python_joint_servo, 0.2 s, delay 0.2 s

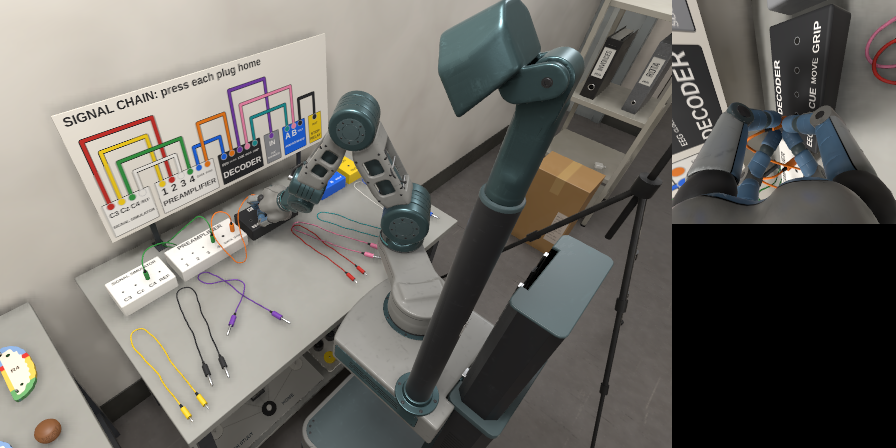R joints 35 -66 25 137 26 -23 -98, 630 11 89, 74 -1 -67, -44 75 -50, 9, tips 0 -18 156, 10 0 153, 0 10 152, -17 0 156. Torso joints 587. Base. Camera -167 577 965, 47 -54 -70, -72 -69 6
arm.servo_j([0.608, -1.160, 0.444, 2.397, 0.451, -0.410, -1.714])
arm.gripper.move(0.009)
arm.move_thumb(0.000, -0.018, 0.156)
arm.move_index(0.010, 0.000, 0.153)
arm.move_middle(0.000, 0.010, 0.152)
arm.move_ring(-0.017, 0.000, 0.156)
torso.move(0.587)
base.move(0.000, 0.000, 0.000)

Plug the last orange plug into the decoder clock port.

arm.servo_j([0.606, -1.134, 0.475, 2.367, 0.410, -0.378, -1.748])
arm.gripper.move(0.000)
arm.move_thumb(0.000, -0.006, 0.150)
arm.move_index(-0.001, 0.000, 0.146)
arm.move_middle(0.000, -0.001, 0.145)
arm.move_ring(0.002, 0.000, 0.145)
